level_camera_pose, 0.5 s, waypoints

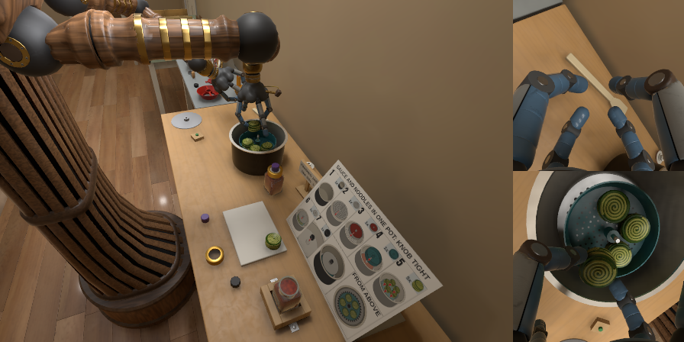R 10 633 979, 5 99 -15, -94 0 -35, 48, tips 0 -34 179, 138 0 164, 0 34 179, -139 0 164. L -58 635 1272, 68 64 35, 51 -76 40, 46, tips 0 32 179, 33 0 179, 0 -33 178, -33 0 179. Base. Camera 804, 2 69 73, 100 -3 0
R503658495505599485406500465048t500500500i500500500m500500500r500500500 L486659568568564535551424540046t500500500i500500500m500500500r500500500 B500500500

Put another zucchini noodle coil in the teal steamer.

R503658494505599485406500465032t500503499i494500504m500494498r508500505 L486659568568564535551424540045i501500500
